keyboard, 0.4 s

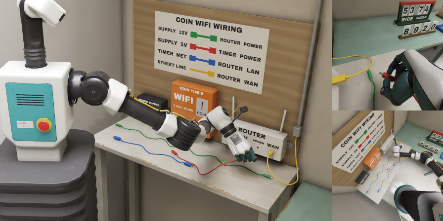R 371 887 1498, 50 85 14, 28 0 -96, 2, tips 18 34 106, 19 58 107, 7 44 65, -10 42 58, -22 41 52. Base. Camera 969, 1 41 91, 100 -2 0

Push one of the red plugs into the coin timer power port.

> a66 r19 w61 q8 j1 x2 thumb 0 3 -2 index 0 -2 -2 middle 0 1 -2 ring 0 1 -1
